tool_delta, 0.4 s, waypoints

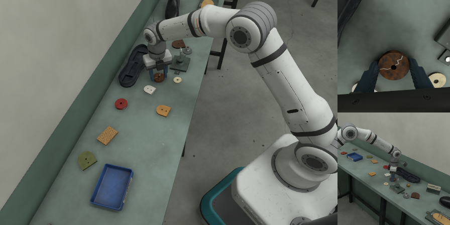R -53 720 693, 1 100 0, 94 0 33, 51. Camera 736, -1 82 57, 100 1 0

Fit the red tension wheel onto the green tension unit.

R500500501500500500512
